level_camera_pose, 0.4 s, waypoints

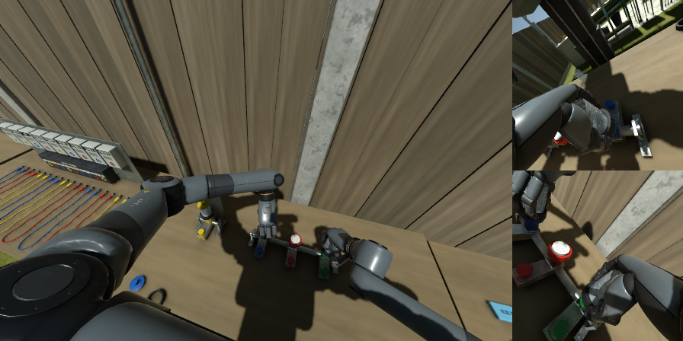R 277 661 273, -2 100 0, -7 0 100, 52, tips 16 14 124, 27 80 125, 6 84 125, -15 76 121. L 32 662 355, 2 100 -1, -10 1 100, 52, tips 18 -14 124, 27 -82 125, 6 -83 125, -15 -76 121. Base. Camera 777, 0 68 73, 100 0 0
R569665318498600500493500600052t500500500i500500500m500500500r500500500 L508665339502600499490501600052t500500500i500500500m500500500r500500500 B500500500

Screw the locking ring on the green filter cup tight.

R569666318498600499495500600037t507524496i499488498m500489499 L509666339502600499492501600038t496475495i500514499m500509499r500499500
